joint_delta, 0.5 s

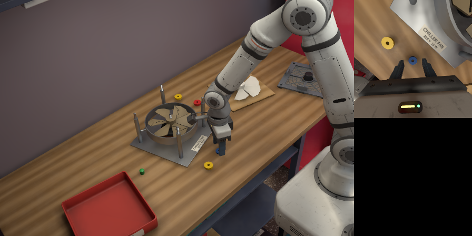R joints -24 21 129 0 30 -40, 422 159 27, 0 0 -100, 89 -45 0, 49. Torso joints 481. Camera -188 773 941, 60 -44 -66, -66 -75 -9

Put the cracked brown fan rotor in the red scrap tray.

R501380424498697501501
